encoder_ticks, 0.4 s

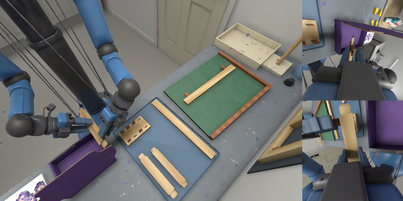R joints 5 -12 122 45 -93 10, 406 -85 153, 25 69 -68, 0 -71 -71, 35. L joints -14 13 98 43 -95 24, 496 -45 176, 0 -71 -71, -1 -71 71, 22. Torso joints 734. Base. Camera 788 -16 776, -40 30 -86, 65 76 -4
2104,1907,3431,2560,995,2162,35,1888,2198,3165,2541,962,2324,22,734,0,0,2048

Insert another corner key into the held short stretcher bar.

2103,1907,3431,2560,995,2162,25,1917,2206,3194,2549,901,2306,22,734,0,0,2048
